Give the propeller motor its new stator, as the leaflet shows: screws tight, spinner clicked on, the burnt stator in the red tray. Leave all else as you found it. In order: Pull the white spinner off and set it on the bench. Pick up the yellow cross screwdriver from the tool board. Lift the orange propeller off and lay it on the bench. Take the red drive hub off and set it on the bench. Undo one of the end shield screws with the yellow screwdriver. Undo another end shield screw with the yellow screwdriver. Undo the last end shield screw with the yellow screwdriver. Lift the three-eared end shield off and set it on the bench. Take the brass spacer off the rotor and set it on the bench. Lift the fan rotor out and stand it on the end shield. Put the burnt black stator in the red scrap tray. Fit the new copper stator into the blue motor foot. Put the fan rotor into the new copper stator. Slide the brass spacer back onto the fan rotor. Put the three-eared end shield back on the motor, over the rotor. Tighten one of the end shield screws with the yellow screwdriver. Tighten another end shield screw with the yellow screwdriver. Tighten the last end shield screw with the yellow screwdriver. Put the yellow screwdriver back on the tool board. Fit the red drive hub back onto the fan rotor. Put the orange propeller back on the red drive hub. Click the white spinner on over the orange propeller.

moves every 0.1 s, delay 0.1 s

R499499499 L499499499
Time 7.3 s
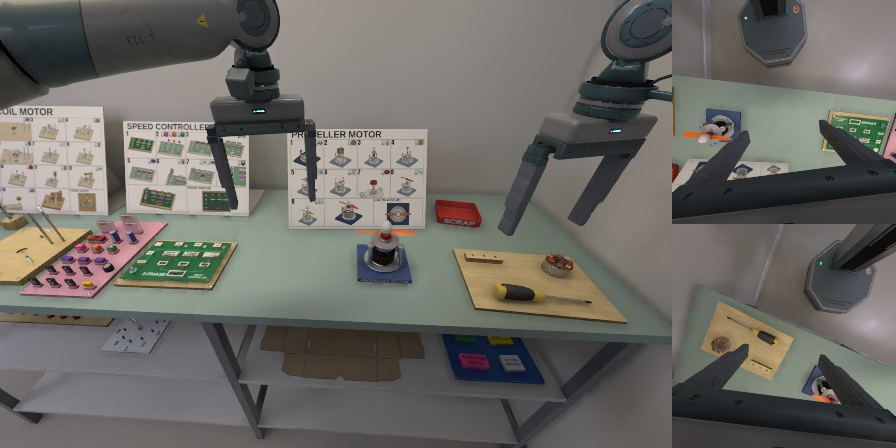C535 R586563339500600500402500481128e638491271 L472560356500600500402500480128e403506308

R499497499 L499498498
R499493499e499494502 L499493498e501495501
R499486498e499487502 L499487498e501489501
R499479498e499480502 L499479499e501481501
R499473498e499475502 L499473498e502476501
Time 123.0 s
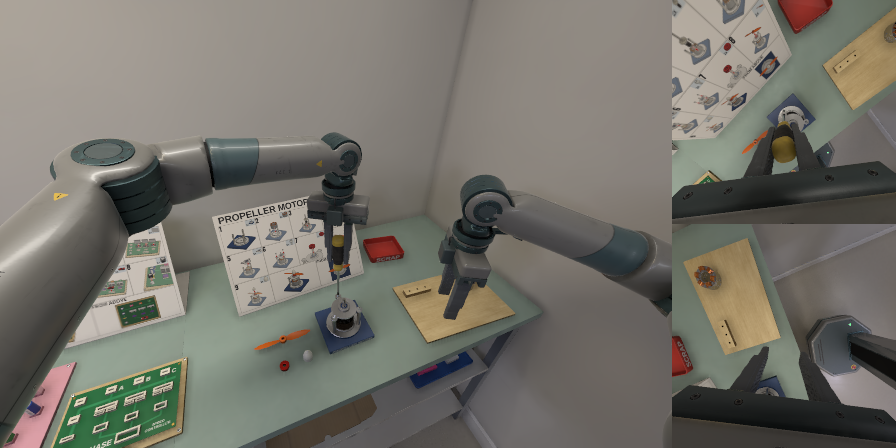C535 R563622346500600500484500401056e637575311 L502611372500600500599500488029e431537325

L499501498500424500500
L499500498500426500500
L499498498500445500500
L499495498500470500500
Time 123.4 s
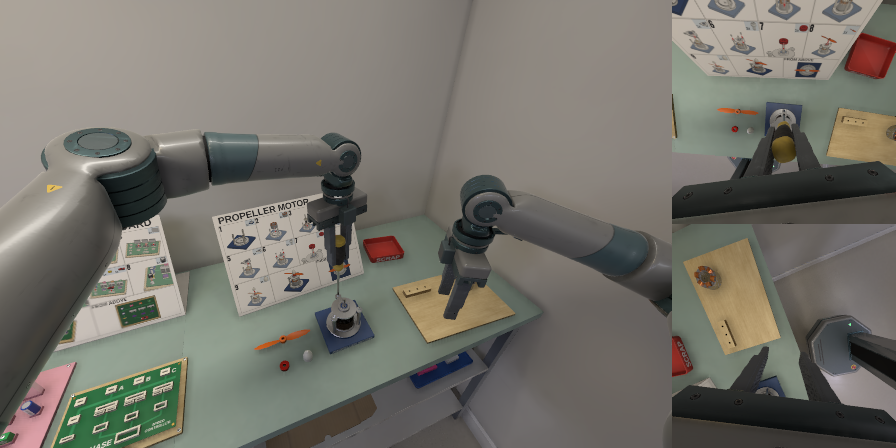C535 R563622346500600500484500401056e637576311 L502611372500600500577500564029e431533324

L499494499500508500500
L499494499500540500500
L499496499500562500500
L499498499500571500500
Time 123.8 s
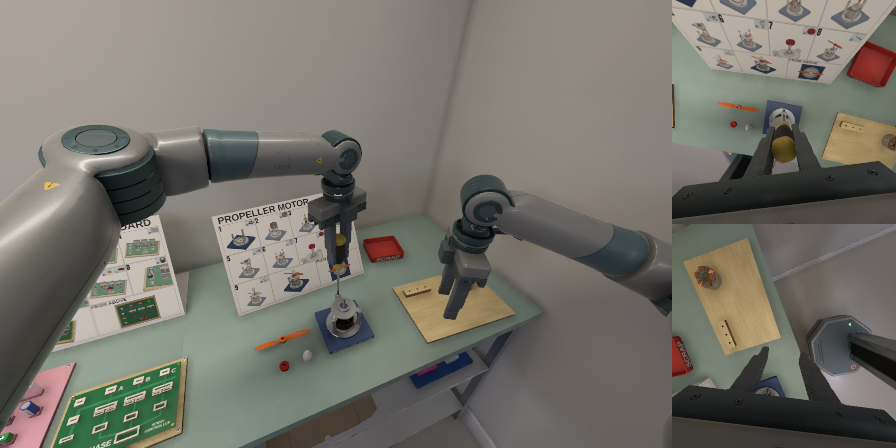C535 R563622345500600500484500401056e637575311 L502610372500600500582500557029e431532324

L500499499500574500500
L500499499500575499500
L500499499500575499500e502509502
L499499499501575499500
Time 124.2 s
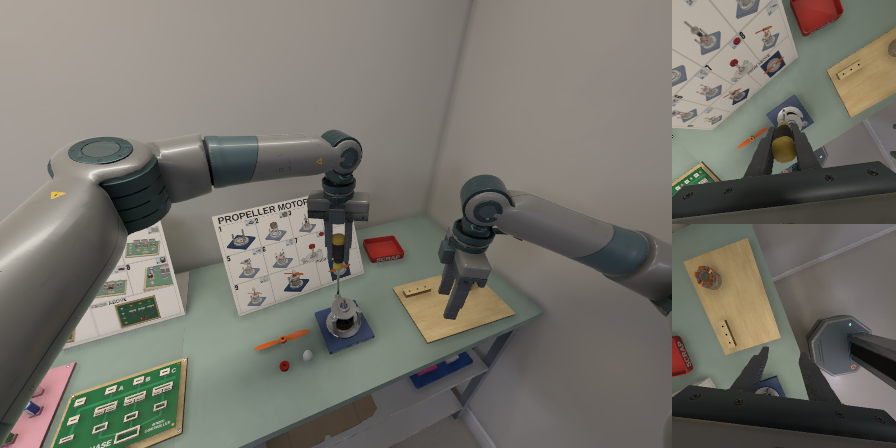C535 R563622345500600500484500401056e637575311 L502610372500600500598500479029e431536325

L500499498501575499500
L500498498501575500500
L500499498500575500500
L500498498500575500500
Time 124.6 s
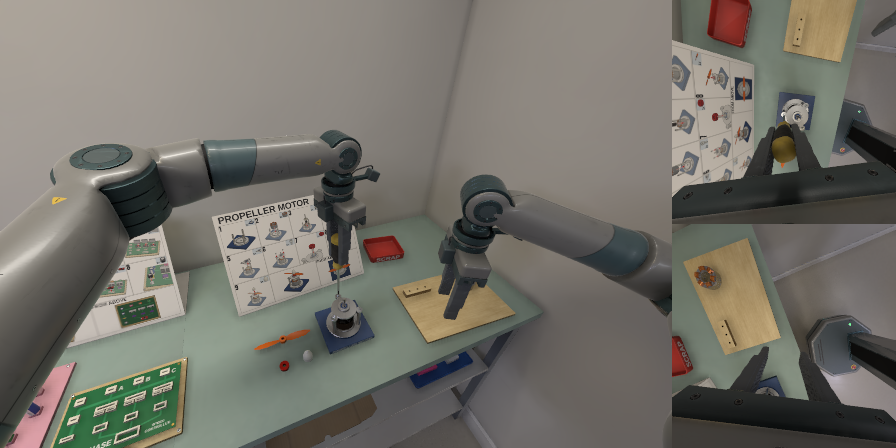C535 R563622345500600500484500401056e637575311 L502610372501600500550500413029e430538325

L500499497500575500500
L500499498500575500500
L499499498500575500500
L499499498500575500500
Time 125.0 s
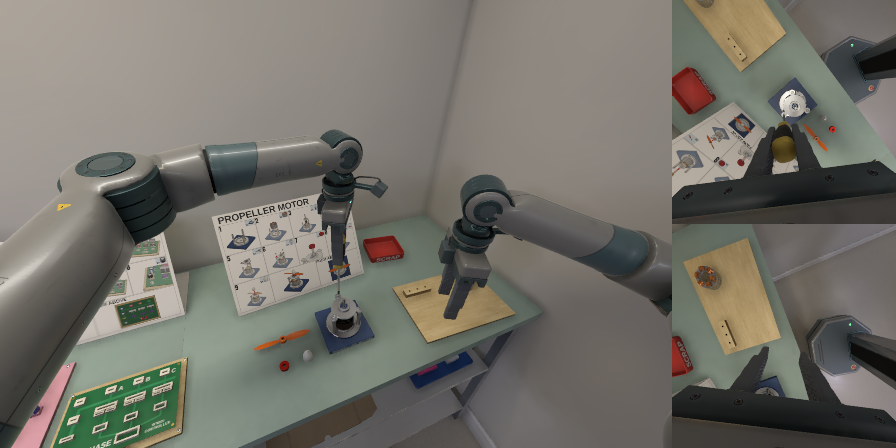C535 R563622345500600500484500401056e637575311 L502610371500600500470500405029e430541325

L499499498500575500500
L499499498500575500500
L498499497500575500500
L498499498500575500500
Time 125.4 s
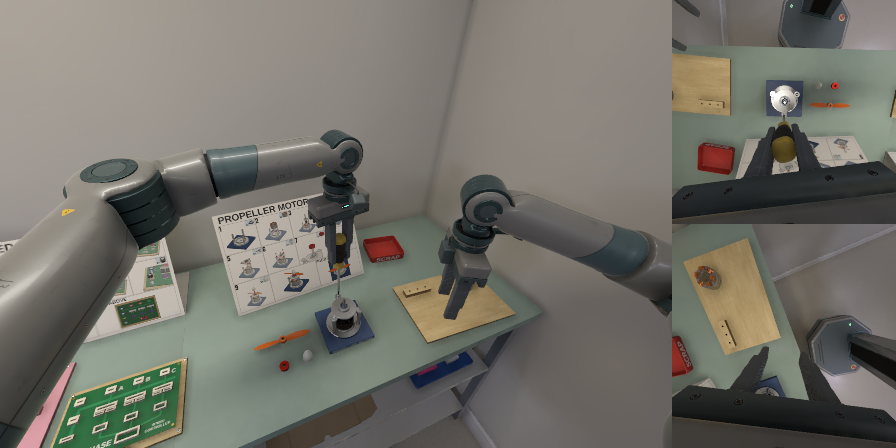C535 R563622345500600500484500401056e637575311 L502610371500600499409500458029e430543326

L498498498501575500500
L498498499501575500500
L498499498500572500500
L499502498500554500500
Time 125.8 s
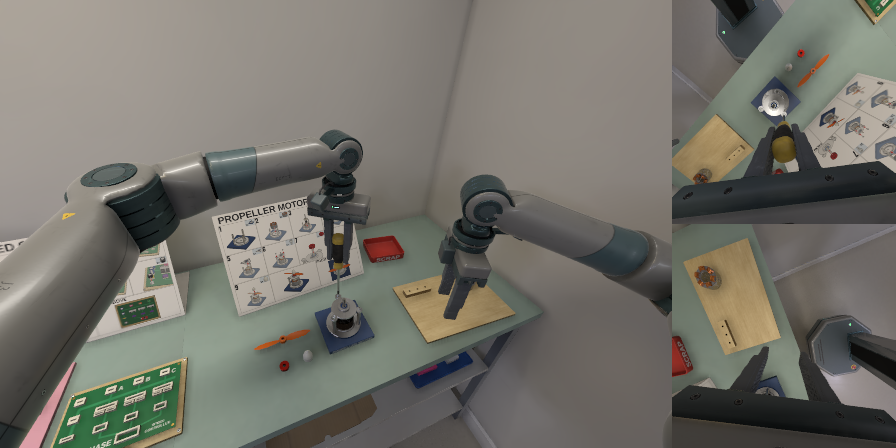C535 R563622345500600500484500401056e637575311 L502610371500600500408500539029e430545326

L499505498
L500505499
L499503499500505500500
L499501498
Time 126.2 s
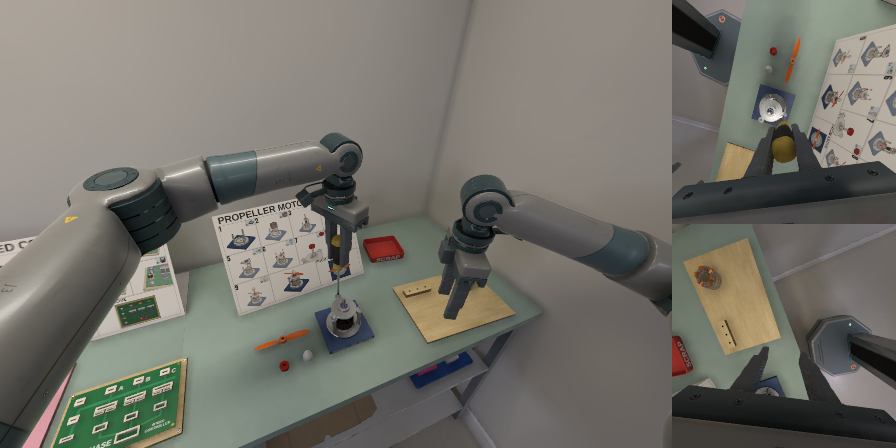C535 R563622345500600500484500401056e637575311 L502611371500600500428500569029e430546326

hold
hold
hold
L499501498500476500500
L500501498500453500500
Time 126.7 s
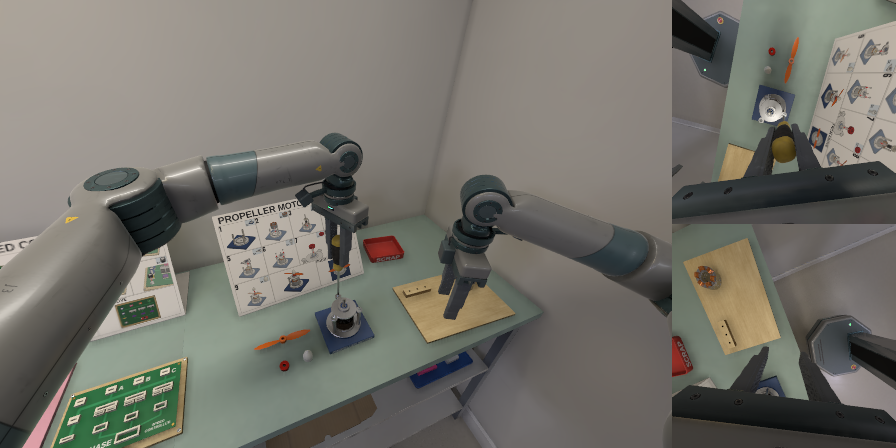C535 R563622345500600500484500401056e637575311 L502611371500600500429500571029e430546326

L500501498500435500500e504496500
L500501499500428500500
L500501499500425499500
L500501499500424499500
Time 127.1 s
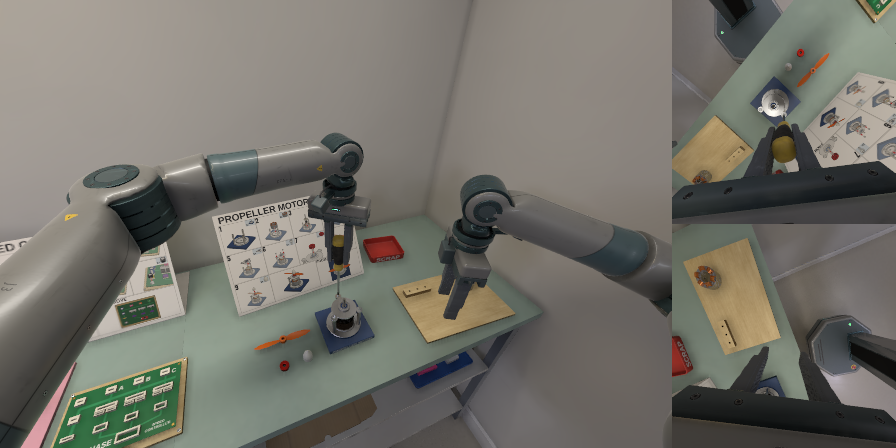C535 R563622345500600500484500401056e637575311 L502611371499600500402499520029e430545326

L500501499500424499500
L500501499500424499500
L500501499500424499500
L500501499500423500500
